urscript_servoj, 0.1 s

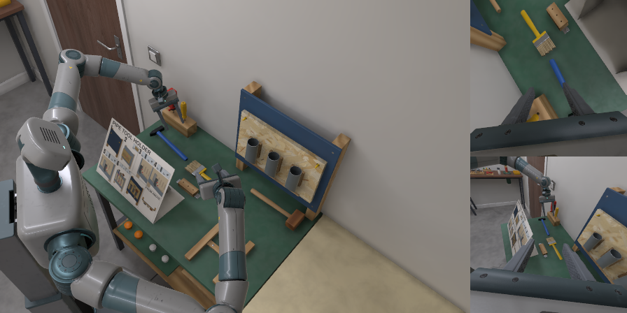R joints 86 41 -71 115 -68 53 -20, 538 15 1287, 0 82 -57, 100 0 0, 70. L joints 102 84 -120 99 -81 55 104, 530 557 994, 24 -22 -95, -97 -8 -23, 70. Torso joints 835. Base. Camera 287 -787 2423, 25 58 -78, 94 -33 6
servoj([1.5013, 0.7221, -1.2317, 2.0034, -1.1953, 0.9295, -0.3507]) # right
rq_move(116) # right
servoj([1.7767, 1.4599, -2.1007, 1.7216, -1.4170, 0.9542, 1.8067]) # left
rq_move(116) # left
set_torso([0.835])
set_base([0.000, 0.000, 0.0000])

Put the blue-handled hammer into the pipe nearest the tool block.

servoj([1.5011, 0.7218, -1.2316, 2.0020, -1.1942, 0.9302, -0.3516]) # right
servoj([1.6533, 1.4835, -2.1203, 1.4990, -1.0714, 0.9070, 1.5446]) # left
set_base([0.000, 0.000, 0.0001])
